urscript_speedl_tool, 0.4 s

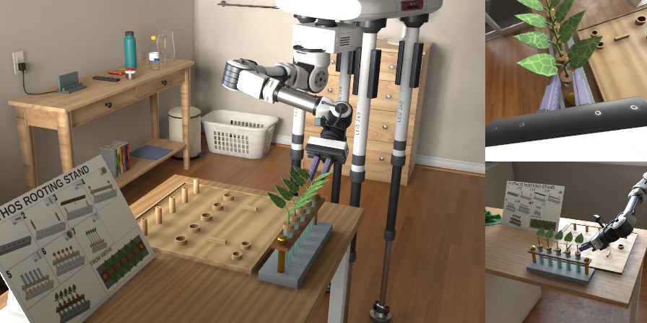R 214 601 1478, -37 61 -70, -88 0 47, 20. Base. Camera 775, 1 35 94, 100 -2 0

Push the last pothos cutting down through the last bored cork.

speedl(in_tool([-0.055, 0.044, -0.167, 0.00, 0.00, 0.00]), a=5)
rq_move(138)
set_base([0.000, 0.000, 0.000])
